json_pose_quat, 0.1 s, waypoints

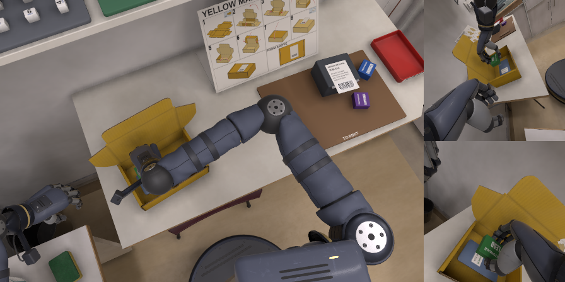R 502 111 995, -1 0 -100, 100 4 -1, 38, tips 15 18 124, 21 72 125, 4 72 125, -13 71 122, -28 74 109. L 486 339 1028, 0 -1 -100, -31 95 -1, 31, tips 15 -24 124, 21 -70 126, 4 -69 125, -13 -70 122, -28 -72 109. Base. Camera 173 81 1945, 31 -18 -94, -49 -87 0
{"right": {"position": [0.502, 0.111, 0.995], "rotation": [0.002, -0.691, -0.723, 0.004], "gripper": 0.038, "thumb": [0.015, 0.018, 0.124], "index": [0.021, 0.072, 0.125], "middle": [0.004, 0.072, 0.125], "ring": [-0.013, 0.071, 0.122], "little": [-0.028, 0.074, 0.109]}, "left": {"position": [0.486, 0.339, 1.028], "rotation": [0.001, 0.156, -0.988, 0.003], "gripper": 0.031, "thumb": [0.015, -0.024, 0.124], "index": [0.021, -0.070, 0.126], "middle": [0.004, -0.069, 0.125], "ring": [-0.013, -0.070, 0.122], "little": [-0.028, -0.072, 0.109]}, "base": [0.000, 0.000, 0.000]}

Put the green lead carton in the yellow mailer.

{"right": {"position": [0.504, 0.133, 0.959], "rotation": [0.001, -0.687, -0.727, -0.003], "gripper": 0.024, "thumb": [0.015, 0.039, 0.119], "index": [0.020, 0.060, 0.122], "middle": [0.004, 0.065, 0.123], "ring": [-0.012, 0.068, 0.122], "little": [-0.028, 0.072, 0.109]}, "left": {"position": [0.486, 0.338, 1.027], "thumb": [0.015, -0.023, 0.125], "middle": [0.004, -0.070, 0.125]}}
